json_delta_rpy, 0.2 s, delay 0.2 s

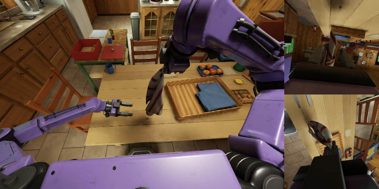R 409 -120 531, 43 0 -91, 91 0 43, 6. L 392 54 223, -1 -92 -39, 100 -1 0, 57. Base. Camera 122 -4 784, 57 -4 -82, -6 -100 0

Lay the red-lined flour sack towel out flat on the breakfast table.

{"right": {"grip": 0.04}, "left": {"position": {"x": 0.3, "y": -0.3, "z": 0.0}, "rotation": {"roll": -0.2, "pitch": 0.0, "yaw": 0.0}}}
